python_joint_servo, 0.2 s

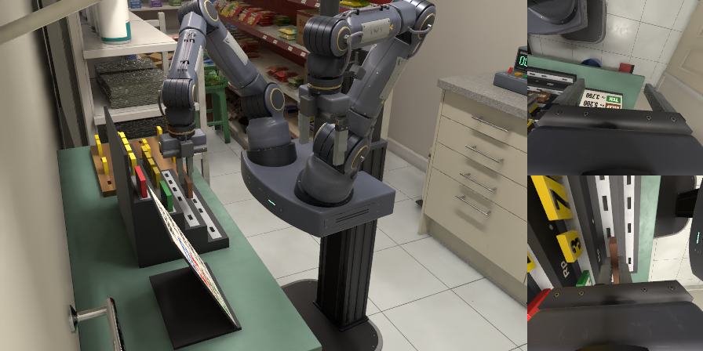R joints -23 41 19 93 -31 66 -27, 418 31 159, 0 0 -100, -99 11 0, 11. L joints 22 -22 5 105 -17 90 -18, 241 361 331, 0 0 -100, 0 100 0, 110. Torso joints 510. Base. Camera 788 1098 724, -44 -78 -45, -87 49 0
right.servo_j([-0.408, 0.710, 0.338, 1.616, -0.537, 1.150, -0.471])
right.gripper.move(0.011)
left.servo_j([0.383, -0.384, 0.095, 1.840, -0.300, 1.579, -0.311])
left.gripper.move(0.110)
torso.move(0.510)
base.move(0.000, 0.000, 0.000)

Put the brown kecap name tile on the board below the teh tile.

right.servo_j([-0.481, 0.815, 0.336, 1.473, -0.538, 1.195, -0.440])
right.gripper.move(0.000)
